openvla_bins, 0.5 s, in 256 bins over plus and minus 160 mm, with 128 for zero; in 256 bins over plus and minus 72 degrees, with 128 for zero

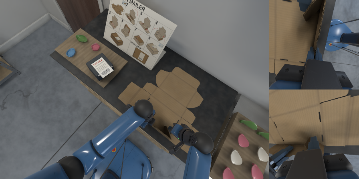R 193 217 661, -23 10 97, 75 66 11, 0. L 68 176 670, 15 45 88, -62 74 -27, 7. Base. Camera 726, 5 -32 -95

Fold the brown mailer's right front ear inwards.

106 133 124 123 127 128 0 128 128 128 128 128 128 0 128 128 128
